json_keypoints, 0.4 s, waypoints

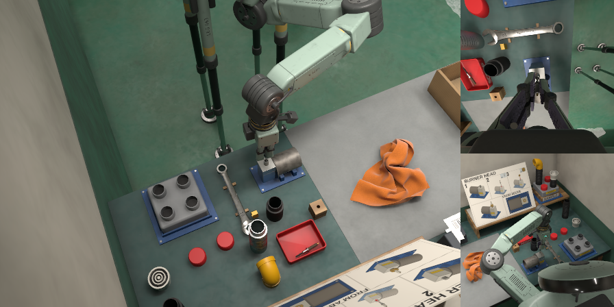R 664 -162 153, 0 0 -100, -100 8 0, 7. Camera 1213 -384 1184, -49 12 -87, 35 93 -7
{"arm": {"points": [663.8, -161.9, 272.8, 677.5, -162.8, 152.8, 650.4, -160.6, 152.8]}}

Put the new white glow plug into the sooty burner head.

{"arm": {"points": [663.5, -161.2, 247.6, 673.9, -161.8, 127.7, 653.5, -160.2, 127.6]}}
